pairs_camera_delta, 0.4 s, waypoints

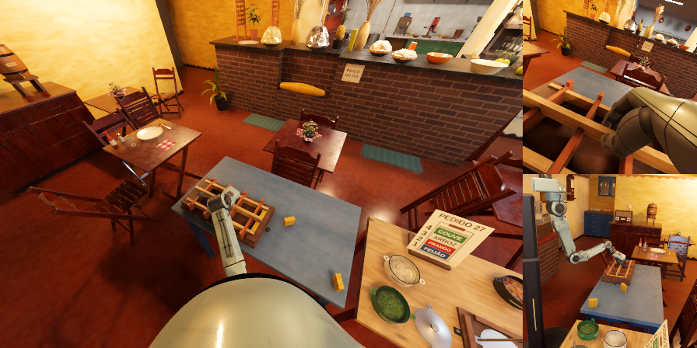R -194 151 963, -27 53 81, 48 -65 59, 8, tips 20 42 148, 31 70 150, 8 70 150, -14 51 67. Base. Head -7 46. Camera 887, 0 -69 -72

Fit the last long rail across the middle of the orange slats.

position x=+0 y=+4 z=+5 rotation rx=-0.4 ry=+0.3 rz=-0.3 grip=-8 thumb thumb_x=+2 thumb_y=+22 thumb_z=-8 index index_x=-2 index_y=-13 index_z=-5 middle middle_x=-1 middle_y=-12 middle_z=-5 ring ring_x=+0 ring_y=+0 ring_z=+0
